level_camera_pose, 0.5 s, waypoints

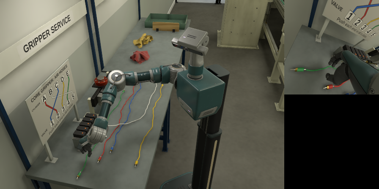R -355 1081 960, -5 100 -4, -75 -1 66, 29, tips 15 25 124, 24 69 125, 6 69 125, -10 40 66, -21 39 60. Base. Camera 1164, -2 58 81, 100 4 0
R411770490495600496425499566029t500500500i500500500m500500500r500500500l500500500 B500500500

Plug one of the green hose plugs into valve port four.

R402773472495600494410498543029l500501500
